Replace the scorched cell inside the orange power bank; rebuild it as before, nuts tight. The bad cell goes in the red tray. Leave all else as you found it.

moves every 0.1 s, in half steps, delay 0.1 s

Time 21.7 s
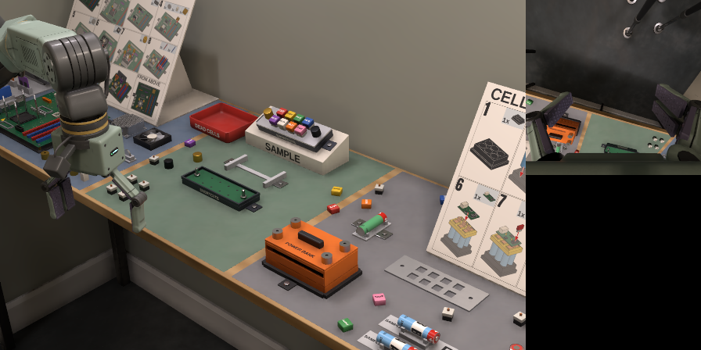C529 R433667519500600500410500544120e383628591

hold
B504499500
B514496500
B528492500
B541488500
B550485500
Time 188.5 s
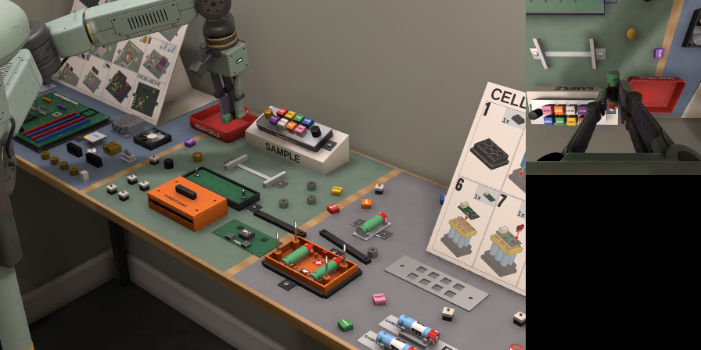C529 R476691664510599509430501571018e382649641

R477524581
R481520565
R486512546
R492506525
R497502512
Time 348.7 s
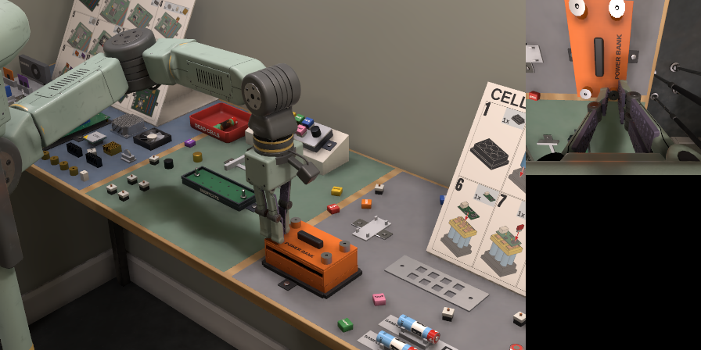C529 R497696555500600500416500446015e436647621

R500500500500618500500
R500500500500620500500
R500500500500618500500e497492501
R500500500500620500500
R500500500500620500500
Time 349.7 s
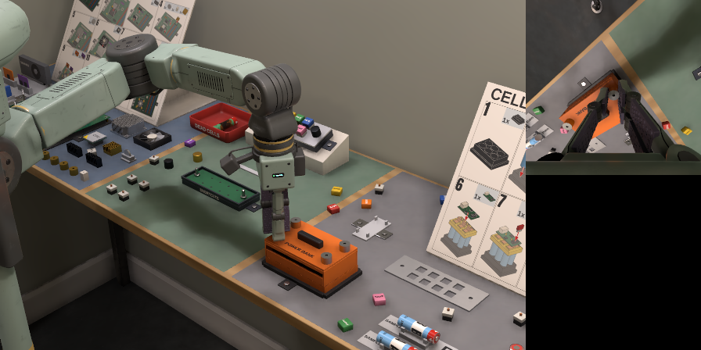C529 R496696555500600500511500599015e436649621

R500500500500566500508
R500500500500516500500
R500500500500452500500
R500500500500404500500
R500500500500386500500
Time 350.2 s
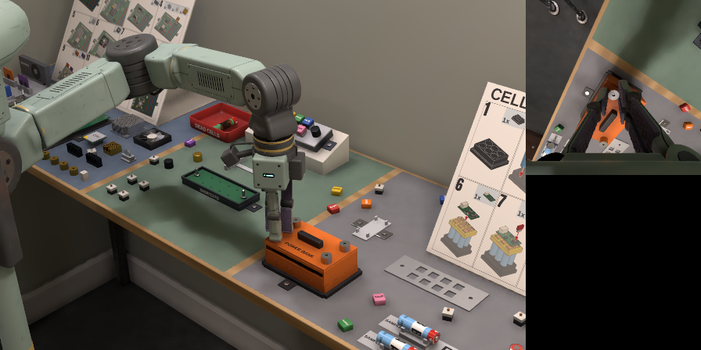C529 R496696555500600500503500600022e436648621

R500498500500382500500
R500498500500380500500
R502500501500380500500
R502500501500378500500
R500500500500382500500
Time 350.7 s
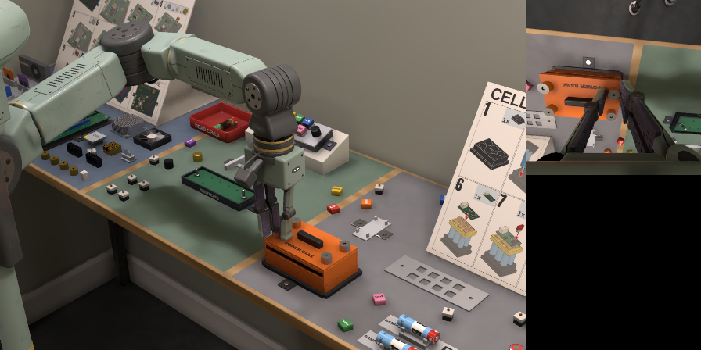C529 R497696555500600500411500546023e435642620

R499500502500382500500
R500500500500382500500
R500500500500384500500
R500500500500380500500
R499500502500382500500
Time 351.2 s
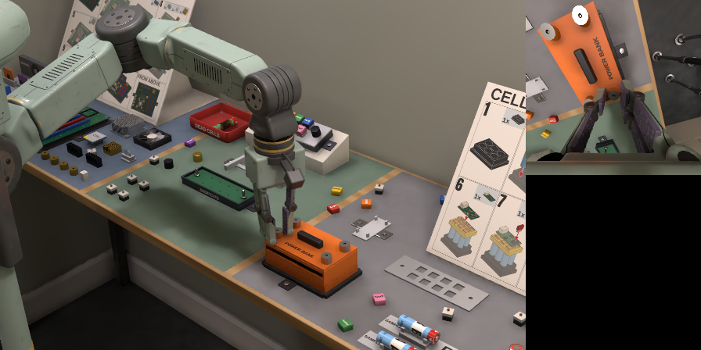C529 R497696555500600500419500441023e433634619

R500500500500380500500
R500500500500382500500e495482496
R498498499500384500500e500502500
R500500500500382500500
R500500500500382500500e499504502
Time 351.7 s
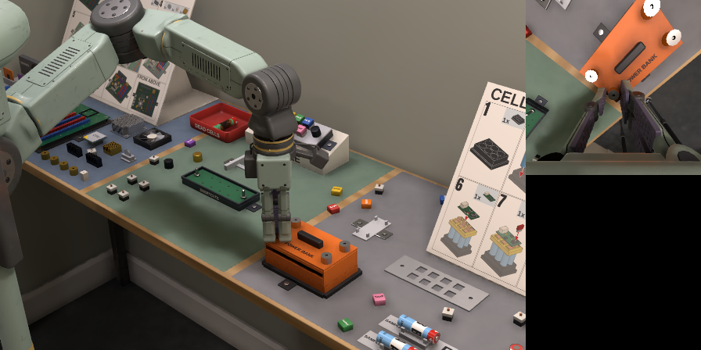C529 R497696555500600500517500402023e432630618

R500500500500382500500e499504502
R500500500500380500500e497496501
R500500500500380500500e502504501
R498500499500380500500
R500502500500382500500
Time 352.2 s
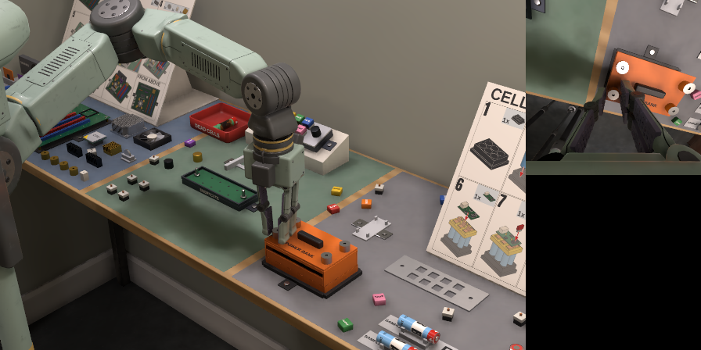C529 R496696555500600500596500472023e432630618

R500500500500388500485e496472490
R501498498500430500500
R500500500500472500500
R500500500500494500500
hold
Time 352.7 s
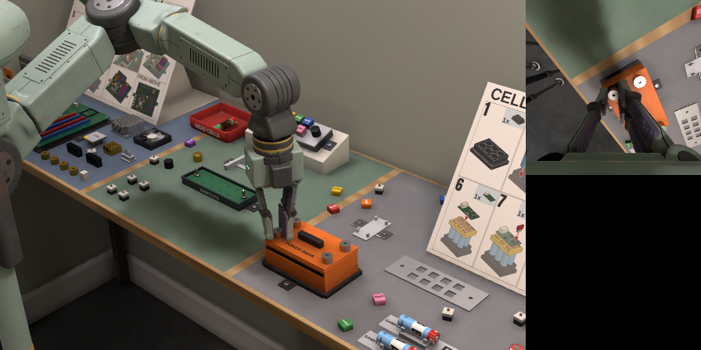C529 R496696555500600500596500527016e431626617

hold
R500500500500550500500
R500500500500600500500
R500500500500618500500
R500500500500620500500
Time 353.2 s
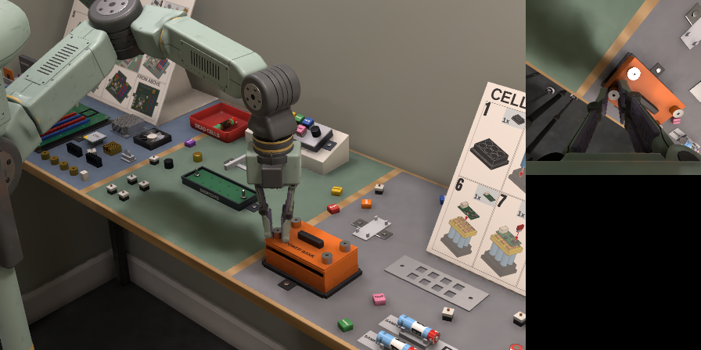C529 R496696555500600500595500469016e432630618

R500500500500620500500
R500500500500618500500e508536507
R500500500500620500500
R500500500500618500500
R500500500500618500500
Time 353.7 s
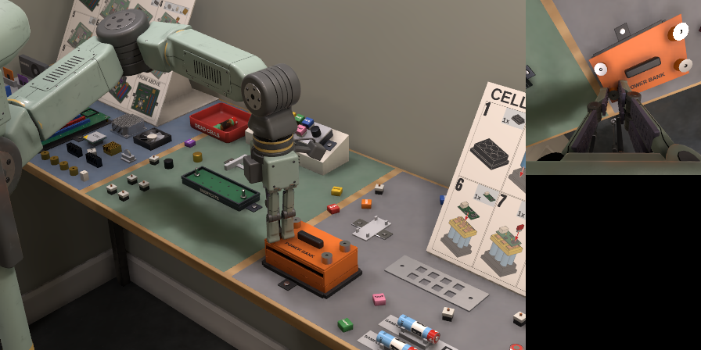C529 R496696555500600500512500401016e434639620

R500500500500618500500
R500500500500618500500
R500500500500620500500
R500500500500622500500
R500500500500618500500e506526500
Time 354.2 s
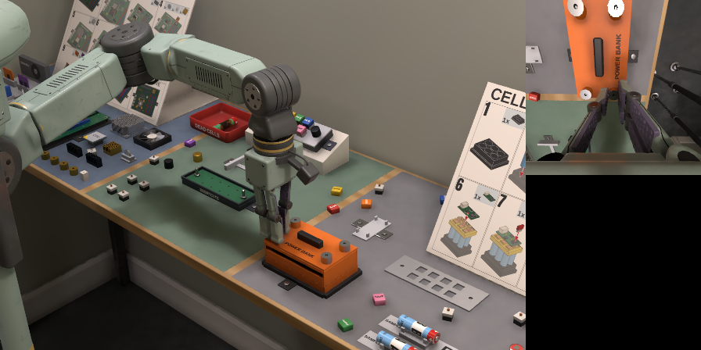C529 R497697555500600500416500446016e435645621

R500500500500618500500
R500500500500620500500
R500500500500616500500
R500500500500618500500
R500500500500618500500e498488499
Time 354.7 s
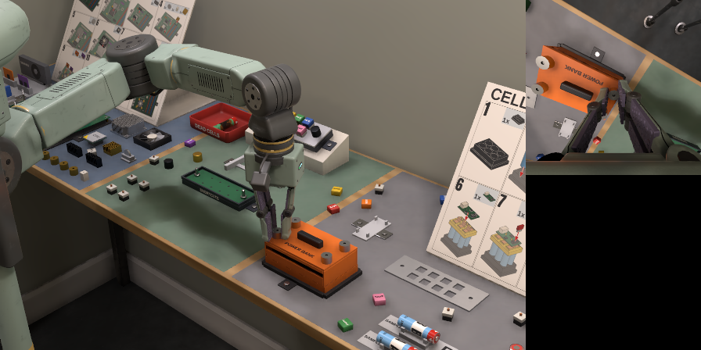C529 R497697555500600500414500551016e436650621

R500500500500622500500
R500500500500620500500
R500500500500618500500
R500500500500618500500
R500500500500610500510
